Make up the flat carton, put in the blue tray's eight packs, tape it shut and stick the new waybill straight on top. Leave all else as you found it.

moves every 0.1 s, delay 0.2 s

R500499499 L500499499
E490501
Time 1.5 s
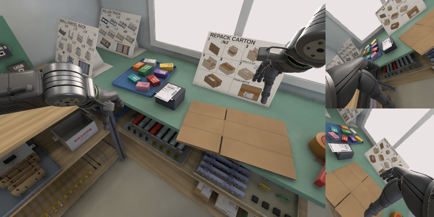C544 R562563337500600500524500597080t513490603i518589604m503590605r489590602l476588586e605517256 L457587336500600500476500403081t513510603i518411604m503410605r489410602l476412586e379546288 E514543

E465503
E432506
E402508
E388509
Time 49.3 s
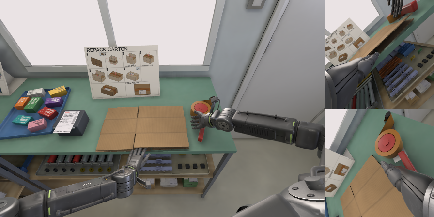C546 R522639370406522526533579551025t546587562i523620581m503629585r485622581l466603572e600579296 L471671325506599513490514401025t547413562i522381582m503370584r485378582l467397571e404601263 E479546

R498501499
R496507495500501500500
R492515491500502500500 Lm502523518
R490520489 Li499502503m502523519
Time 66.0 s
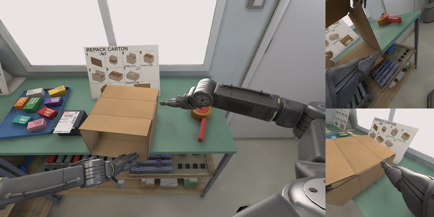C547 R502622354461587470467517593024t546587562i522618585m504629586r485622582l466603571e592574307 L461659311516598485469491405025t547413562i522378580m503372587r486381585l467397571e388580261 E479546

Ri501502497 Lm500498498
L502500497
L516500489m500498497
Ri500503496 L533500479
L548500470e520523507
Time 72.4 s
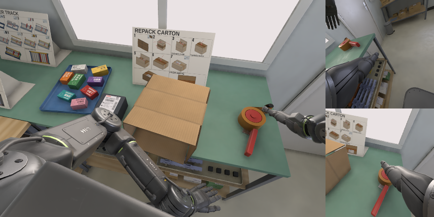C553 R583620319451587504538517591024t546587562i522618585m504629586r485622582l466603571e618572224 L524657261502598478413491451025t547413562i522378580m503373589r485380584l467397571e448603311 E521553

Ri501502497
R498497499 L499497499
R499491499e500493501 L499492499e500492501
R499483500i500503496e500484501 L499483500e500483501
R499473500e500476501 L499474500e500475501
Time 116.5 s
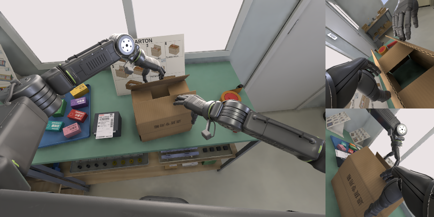C556 R516627332479595522435470570080t512489603i518589604m503589605r492586603l477588586e604589265 L486622368500600501402500478050t513492604i515430605m504430605r490429603l477427592e416576309 E504556

R496524514489500489500r496508498 L504533481i504500501
R498521509491500491500m499501500 L502528487
R499516505493500493500m499502500r501498500 L501521492i504500501
Rr502497501 L501513496
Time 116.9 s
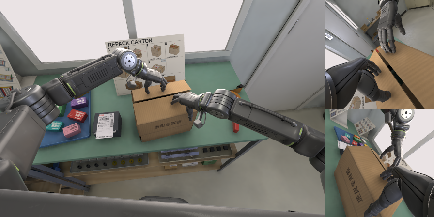C556 R514633338490599510432486572080t512489603i518589604m504588605r488593601l477588586e598589274 L488631361500600501402501478050t513492604i517429605m504430605r490429603l477427592e413580306 E504556

Rr502497501 Li502501500
R501502500499501499500m498502501 L500503499
R501500499r500499500 L500499500
R502492497501501501500m498502501 L499490501i500501500m500499500
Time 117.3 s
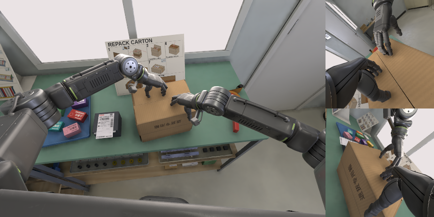C556 R514636339494600507432491572080t512489603i518589604m504589605r490591602l477588586e595590277 L488635360501600501402501479050t513492604i519429606m504430605r490429603l477427592e413583305 E504556

R502483494503500503500 L499479503t500500501i499501500e499488506
R503474490505500505500 L498469508
R504469485506500506500 L496462513
R505467482507500507500 L495460518i499501500
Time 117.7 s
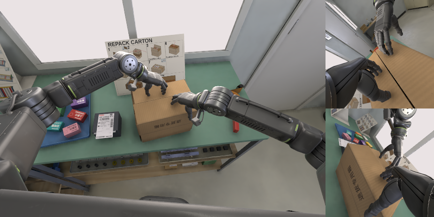C556 R515633338492599509432488572080t512489603i518589604m503592605r490590602l477588586e596589276 L488631360500600500402501479051t513492604i519429605m504429605r490429603l477427592e413582305 E504556

R505467481507500507500m500499500 L495461519
R503476485505500505500 L496471514
R502486490 L498482508
L499492502500500500500i500499500
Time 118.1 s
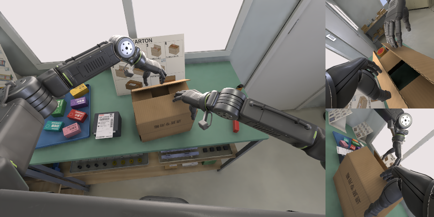C556 R516623333485598516433478571080t512489603i518589604m502591606r490590602l477588586e601587271 L486620366500600500402500479050t513492605i518430605m504429605r490429603l477427592e413576307 E504556

hold
hold
hold
R500480499e503489507 L500480499
R500461499 L500464499
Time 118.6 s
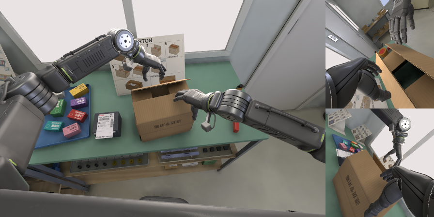C556 R516621331484597518434476571080t512489603i518589604m503590606r490590602l477588586e603586269 L486617367500600500402500479050t513492605i518429605m504429605r490429603l477427592e414574309 E504556

R500444499 L500463499
R499441498
R499456498
R499475498
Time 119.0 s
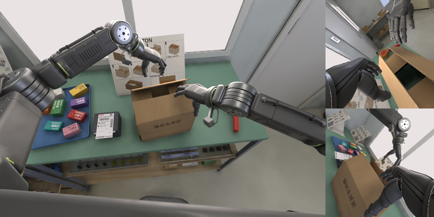C556 R516612331484597518434476571080t512489603i518589604m503590606r490590602l477588586e604582272 L486609367500600500402500479050t513492605i518429605m504429605r490429603l477427592e413570309 E504556

L499499499
hold
R500499499
hold
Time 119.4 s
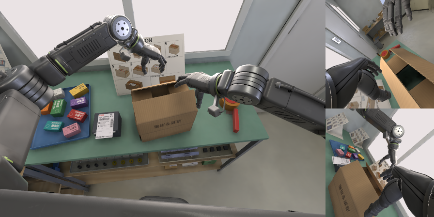C556 R516601331484597518434476571080t512489603i518589604m503590606r490590602l477588586e605577274 L486607367500600500402500479050t513492605i518429605m504429605r490429603l477427592e414569310 E504556

B501501504
B503506514
B507512530
B510518546
B513523559
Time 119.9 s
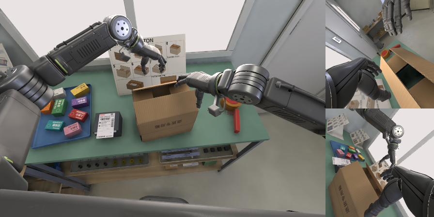C556 R516601332483597518434476571080t512489603i518589604m503590606r490590602l477588586e604577275 L486607367500600500402500479050t513492605i518429605m504429605r490429603l477427592e412569310 E504556

B515527568
B516529573
B516530574
B515529572
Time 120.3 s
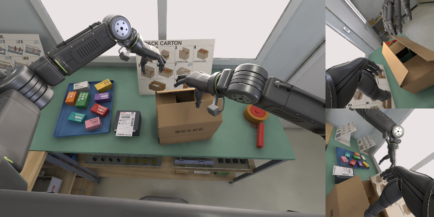C557 R515601332484597517434476571080t512489603i518589604m503590606r490590602l477588586e604577275 L486607367500600500402500479050t513492605i518429605m504429605r490429603l477427592e413569309 E504556

B514526565
B512521554
B509515540
B505509524
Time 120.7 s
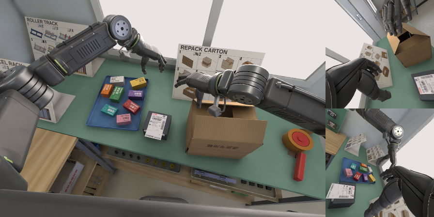C557 R516601331484597517434476571080t512489603i518589604m503590606r490590602l477588586e606577274 L486607367500600500402500479050t513492605i518429605m504429605r490429603l477427592e414569309 E504556

hold
hold
hold
hold
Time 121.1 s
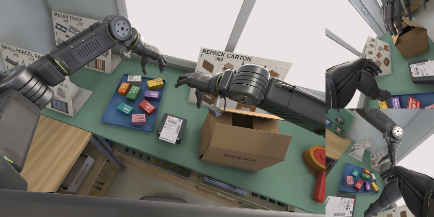C557 R516601331484597517434476571080t512489603i518589604m503590606r490590602l477588586e607577273 L487607367500600500402500479050t513492605i518429605m504429605r490429603l477427592e415569309 E504556

hold
hold
hold
hold
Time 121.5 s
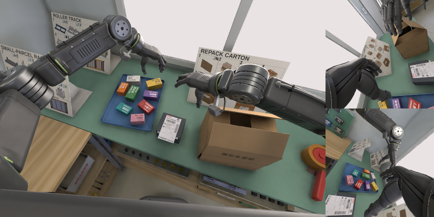C556 R516601332484597517434476571080t512489603i518589604m503590606r490590602l477588586e605577275 L486607367500600500402500479050t513492605i518429605m504429605r490429603l477427592e413569310 E504556

hold
hold
hold
hold
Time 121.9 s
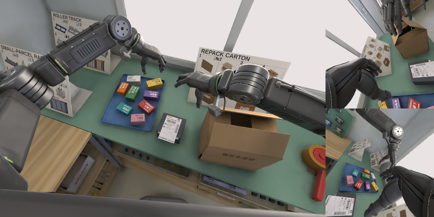C556 R516601331484597518434476571080t512489603i518589604m503590606r490590602l477588586e605577274 L486607367500600500402500479050t513492605i518429605m504429605r490429603l477427592e413569310 E504556

E496500
E480499
E452496
E419493
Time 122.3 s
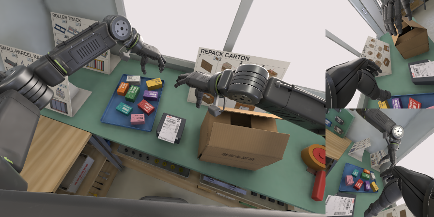C556 R515601332484597517433476570080t512489603i518589604m503590606r490590602l477588586e605577275 L485607367500600500402500478050t513492605i518429605m504429605r490429603l477427592e413569309 E503556

E387490
E362488
E345486
E339486
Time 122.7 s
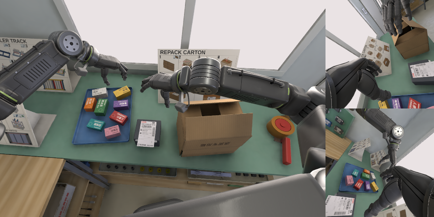C555 R482601333479597511414476545080t512489603i518589604m503590606r490590602l477588586e585578309 L442607356500600500415500448050t513492605i518429605m504429605r490429603l477427592e392570278 E484555

E344486
E359487
E383489
E414492
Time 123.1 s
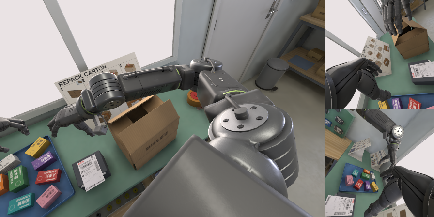C551 R424602304476597496404476483080t512489603i518589604m503590606r490590602l477588586e520579347 L377608298500600500465500406050t513492605i518429605m504429605r490429603l477427592e386571206 E447551

E449496
hold
hold
hold
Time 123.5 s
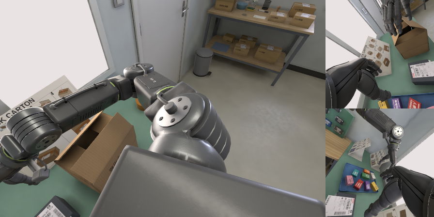C550 R403603274479597488417476450080t512489603i518589604m503590606r490590602l477588586e478579349 L362609252500600500500500400050t513492605i518429605m504429605r490429603l477427592e402572169 E426549

hold
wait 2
R487499515495515500500t500503501i500492502m501496500r500496500l500498501
R474499531489531500500t500509501i500486501m501491499r500491500l500494503
R467499549486544499500t500511501i500485501m501488500r500488500l500492504
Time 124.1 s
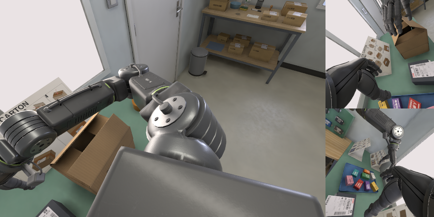C550 R402603272480597487417476449080t512489603i518589604m503590606r490590602l477588586e476579348 L361609250500600500501500400050t513492605i518429605m504429605r490429603l477427592e403572167 E425549

R468499561485549498500t500512501i500488500m500488500r500488500
R474499570487549497500t500511500i500495500m500488500r500488500l500494503
R480500577488548497500t500507500i500499500m500494500r500495500l500492502
R487502582491545496500t500510500i500494500m500498500r500495500l500491502
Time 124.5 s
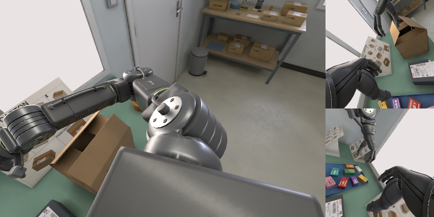C550 R391603290475595483403474500057t513503605i517571605m503575605r490574602l477579590e479583348 L361609250500600500501500400050t513492605i518429605m504429605r490429603l477427592e403572167 E425549

R494504585492542496500t500500499i500498500m500498500r500498500l500496501e516493509
R500507586494538496500t500501500m500499500r500497500l500498500e518490510
R506509586495535496500t501516498i500492499m500493499e521489511
R511512585497533496500t500502500i501500500m500498500e521489510
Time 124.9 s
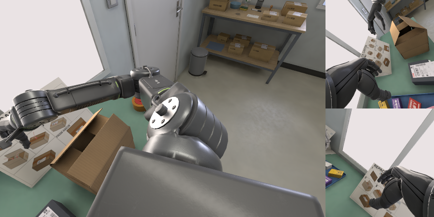C550 R388603312472595485411480541048t513509604i517568605m504572605r490570602l477572592e483582350 L361609250500600500501500400050t513492605i518429605m504429605r490429603l477427592e403572167 E425549

R516514584497531496500t500508500i500497500m500497500
R520518583498530496500t500492500i500505500m500501500
R525521581498529496500i500503500
R530524578499528496500t500494500m500501500
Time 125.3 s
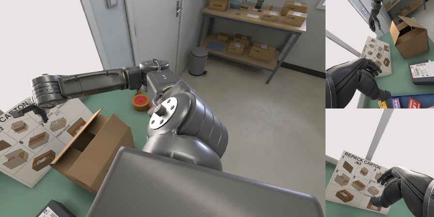C550 R391608339472596490430486570038t513516604i518566605m504568605r490569602l477571592e490579353 L361609250500600500501500400050t513492605i518429605m504429605r490429603l477427592e403572167 E425549

R534526576499527497500
R539529572499527496500
R542531569499527496500
R547534564499527496500e517493503
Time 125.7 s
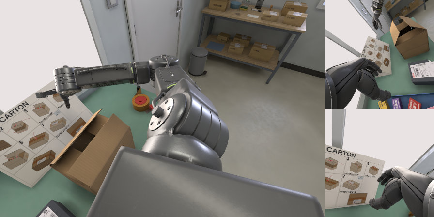C550 R400616364474596496453491588046t513510604i518569605m504569605r490569602l477571592e498576355 L361609250500600500501500400050t513492605i518429605m504429605r490429603l477427592e403572167 E425549

R551537560499527496500e516493503
R555538554499527496500
R558540549499527495500
R562541543499527495500
